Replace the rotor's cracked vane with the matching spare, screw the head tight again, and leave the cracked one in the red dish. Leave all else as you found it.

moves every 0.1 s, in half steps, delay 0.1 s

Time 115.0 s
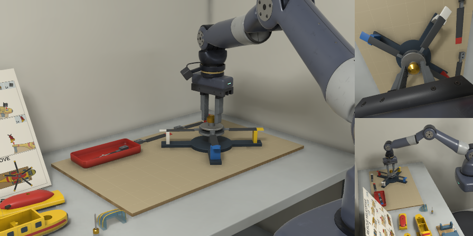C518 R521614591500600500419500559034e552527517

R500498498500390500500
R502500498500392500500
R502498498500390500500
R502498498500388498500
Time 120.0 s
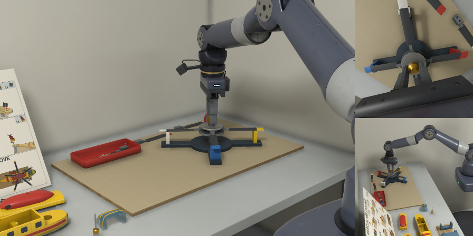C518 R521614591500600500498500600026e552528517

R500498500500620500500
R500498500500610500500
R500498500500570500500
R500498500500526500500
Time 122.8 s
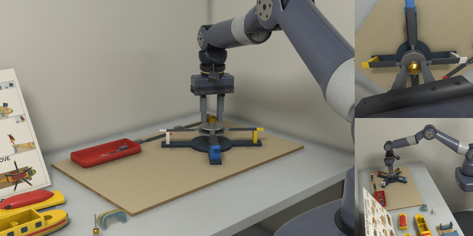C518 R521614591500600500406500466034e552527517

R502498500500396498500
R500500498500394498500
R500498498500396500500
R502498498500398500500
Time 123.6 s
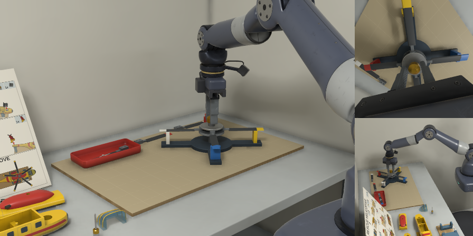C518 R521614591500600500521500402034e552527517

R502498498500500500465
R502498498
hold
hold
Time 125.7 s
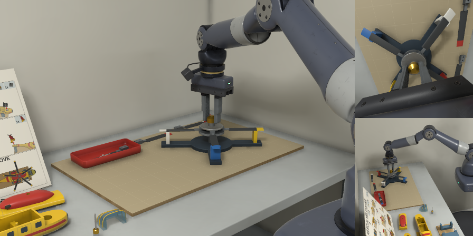C518 R521614591501600500425501567026e552528517

R500500498502556502500
R500500498502556502500
R502500500500552502500
R502500498500540502500
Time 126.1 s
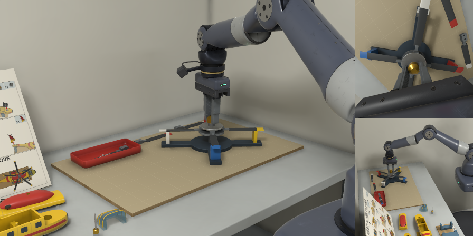C518 R521614591500600500459500591026e552528517

R502500498500528500500
R502498498500500500500
hold
hold
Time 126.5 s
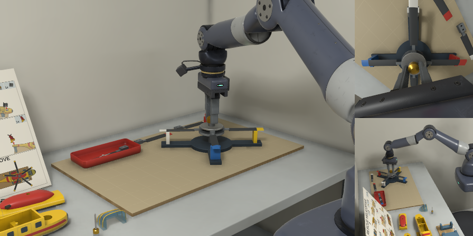C518 R521614591500600500470500595026e552528517

hold
hold
R500498498500498500511
hold
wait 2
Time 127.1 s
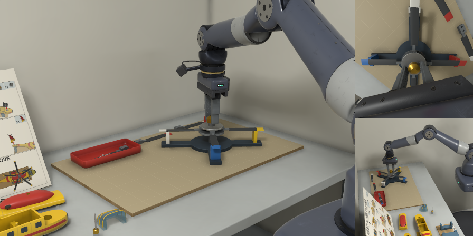C518 R521614591500600500469500595036e552528517

hold
hold
R502468500500500500540
R502436496500502502540
R506412482499508510539
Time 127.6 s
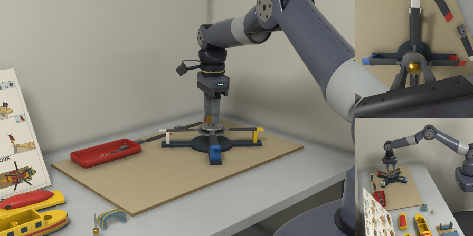C518 R521611591500600500468500595041e552527517

R509408465494518520500
R516420439492532537500
R522442418493544554500
R527462410496548560500
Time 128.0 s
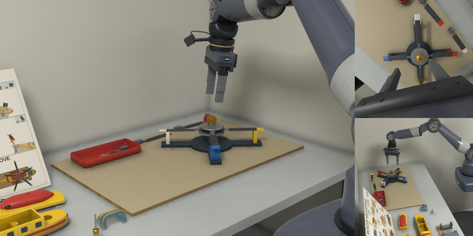C518 R523594584484599498482499598077e559511509

R526478414500548560500
R525490424503546555500
R524496434506540547500
R518500458505526529500
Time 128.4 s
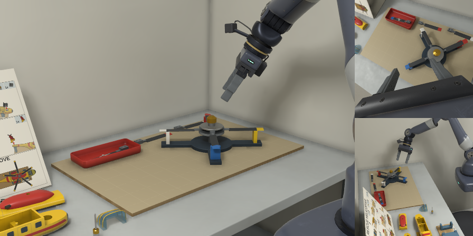C518 R528588565445583511518499598080e574492491

R508500483503510510500
R500500498500502502500
R500500500
hold
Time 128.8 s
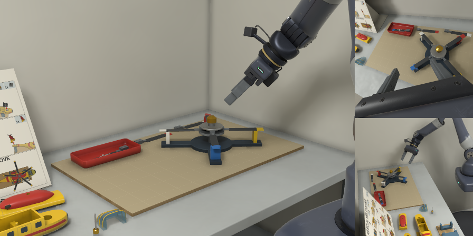C518 R530588560436574520530500595080e577489486

hold
R500500498
hold
hold
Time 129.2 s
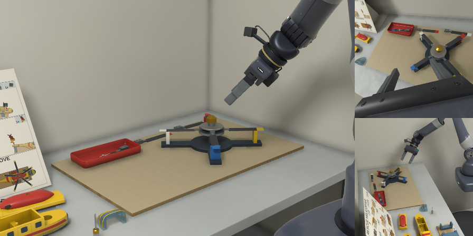C518 R530588560436574520530500595080e577489486

hold
hold
hold
hold
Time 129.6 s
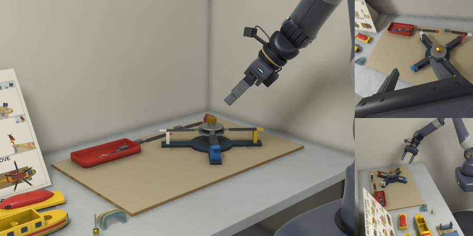C518 R530588560436574520530500596080e577489486

done
